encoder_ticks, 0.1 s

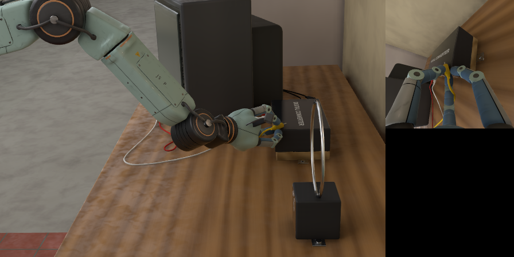R joints -2 62 72 -58 -49 -148, 749 188 82, 70 66 -28, -20 -19 -96, 11, tips 0 -18 146, 10 5 147, -11 4 147. Torso joints 252. Base. Camera 659 -1069 569, -8 93 -35, 100 6 -6
2025,2752,2865,1392,1493,366,11,0,-18,146,10,5,147,-11,4,147,252,0,0,2048

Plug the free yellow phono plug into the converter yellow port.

2025,2753,2863,1391,1493,368,0,0,-12,145,2,1,143,-3,2,143,252,0,0,2048
